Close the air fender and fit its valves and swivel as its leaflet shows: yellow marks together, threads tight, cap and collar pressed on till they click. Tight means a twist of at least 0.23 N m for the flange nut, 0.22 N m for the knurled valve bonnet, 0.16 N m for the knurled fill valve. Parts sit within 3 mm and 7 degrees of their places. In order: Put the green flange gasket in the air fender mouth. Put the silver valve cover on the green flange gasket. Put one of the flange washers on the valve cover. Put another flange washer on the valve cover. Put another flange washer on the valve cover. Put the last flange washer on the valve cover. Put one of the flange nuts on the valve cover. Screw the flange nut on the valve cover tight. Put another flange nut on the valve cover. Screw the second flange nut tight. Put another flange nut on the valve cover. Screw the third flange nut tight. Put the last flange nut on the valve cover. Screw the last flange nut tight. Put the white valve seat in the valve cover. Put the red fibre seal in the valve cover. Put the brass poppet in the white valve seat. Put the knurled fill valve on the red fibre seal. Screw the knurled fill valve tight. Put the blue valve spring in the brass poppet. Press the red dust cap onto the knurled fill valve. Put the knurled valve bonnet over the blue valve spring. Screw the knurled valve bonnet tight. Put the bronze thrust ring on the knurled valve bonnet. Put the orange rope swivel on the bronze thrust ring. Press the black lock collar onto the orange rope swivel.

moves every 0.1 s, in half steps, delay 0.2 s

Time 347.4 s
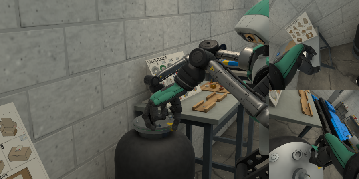C515 R540631617500600500589500545012t517528606i517566607m507544574r490541565l479539559e588556635 L520583464501600501599499483044t515483625i524424625m506423625r490460566l478461560e597578410

R500498502500394500500
R500500502500394500500
R500500500500394500500
R500498500500394500500
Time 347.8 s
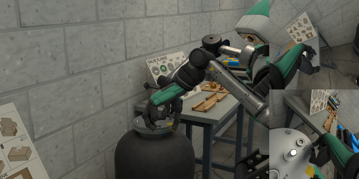C515 R539630617500600500533500595012t517528606i517566607m507544574r490540566l479539559e592550638 L520583464501600501599499483044t515483625i524424625m506423625r490460566l478461560e597578410

R502498500500394502500
R502500498500394502500e588520560
R502502498498394500500e602542559
R500504502498394500500e608548552
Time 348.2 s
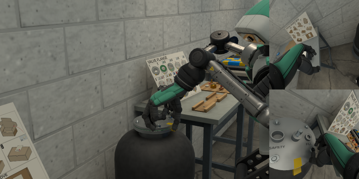C515 R539630617500600501458499591012t517528606i517566607m507544574r490540566l479539559e603546646 L520583464501600501599499483044t515483625i524424625m506423625r490460566l478461560e597578410

R500504502498396502500e608544542
R500504502498398502500
R502510502498404502500
R497502504497434504500
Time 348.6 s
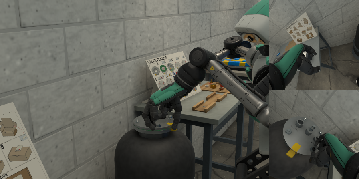C515 R539631617501600501407500537012t517528606i517566607m507544574r490540566l479539559e624554656 L520583464501600501599499483044t515483625i524424625m506423625r490460566l478461560e597578410

hold
hold
hold
R500498500500500500500t500504500i500496500
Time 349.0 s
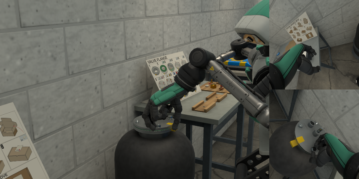C515 R539632617500600500400500499013t517528606i517566607m507544574r490540566l479539559e633557658 L520583464501600501599499483044t515483625i524424625m506423625r490460566l478461560e597579410

Rt501505500
Ri501495500
Ri501495500
Ri500501500
Rt500501500i500501500
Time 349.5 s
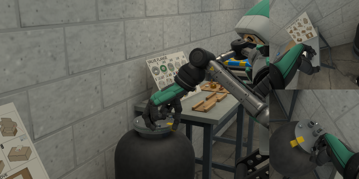C515 R539632617500600500400500499007t517532606i518563608m507544574r490540566l479539559e634557658 L520583464501600501599499483044t515483625i524424625m506423625r490460566l478461560e597579410

Rt500502500
Rt500503500
Rt500503500
Rt500503500
Rt500498500i500499500
Rt500500498i500496498m500500499r500500499l500500499
Rt500503497i500494497m500500497r500500497l501500497
Ri501494497
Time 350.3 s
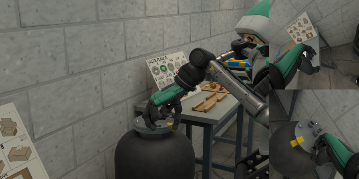C515 R539632617500600500400500499003t518535607i518564608m507544574r490540566l479539559e634557658 L520583464501600501599499483044t515483625i524424625m506423625r490460566l478461560e597579410

Rt501503499i501496498m500500497r500500497l501501497
Rm500500497r500500497l501501497
R500500500500516500500t500503499m500500497e496514499
R500502500500558500500m500500497r500500497l500500498
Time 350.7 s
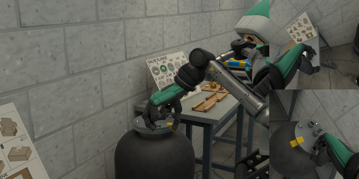C515 R539632617500600500400500499004t518534605i518563608m507544571r490540563l479539556e634557658 L520583464501600501599499483044t515483625i524424625m506423625r490460566l478461560e597579410

R502502500500596500500m500500497r500500497l500500498
R500500500500612500500t500504498i500495498m500500497
R500500500502614500500m500500497r500501498l500501498
R500500500502614500500t501505498i501494498m500500497e392498460
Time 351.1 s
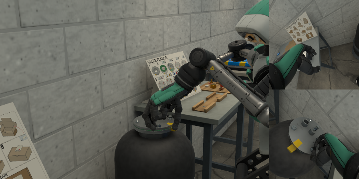C515 R539632617500600500406500535004t518535606i518563607m507544567r490540559l479540554e628559658 L520583464501600501599499483044t515483625i524424625m506423625r490460566l478461560e597578410

R502500500502614498500m500501498r500501499e395492453
R502500502502614498500m500501498r499501499l500501499
R502500500502612498500t500506497e417508447
R502502500500612498500e429490447
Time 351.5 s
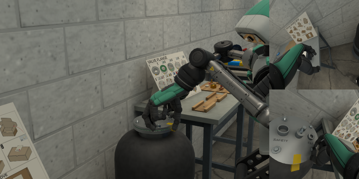C515 R539632617499600500460500592004t518534606i518562608m507544564r490541557l479541552e608559651 L520583464501600501599499483044t515483625i524424625m506423625r490460566l478461560e597579410

R502502500500612498500t500507497r500501499e438464445
R502500502500614498500e451472451
R502500502500614498500e463490462
R502500502500614500500e474502475
